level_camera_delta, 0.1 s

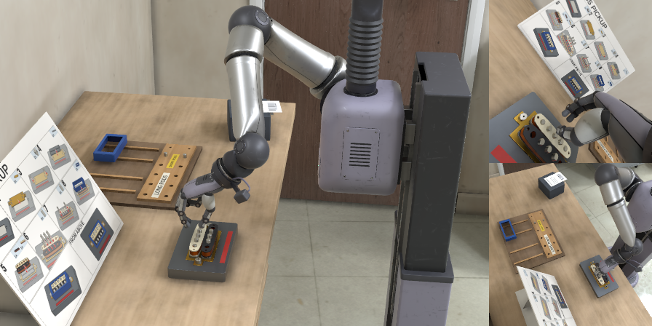R -95 870 1410, -9 99 5, -99 -10 12, 15, tips 13 25 104, 20 53 105, 5 53 105, -9 34 55. Base. Camera 1809, 0 46 89, 100 -1 0

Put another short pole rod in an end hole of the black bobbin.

R488490565499500498499t500500500i500501500m500500500r500500500 B500500500
